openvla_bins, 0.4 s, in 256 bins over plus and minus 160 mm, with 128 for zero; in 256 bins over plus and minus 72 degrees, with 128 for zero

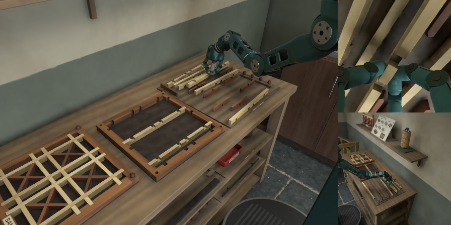R 231 -215 1437, -8 74 66, 71 51 -49, 7, tips 0 -22 152, 6 3 149, -6 3 149. Base. Camera 745, 0 -80 -60

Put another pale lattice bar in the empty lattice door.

128 119 121 128 128 128 13 128 128 128 128 128 128 128 128 128 128 128 128
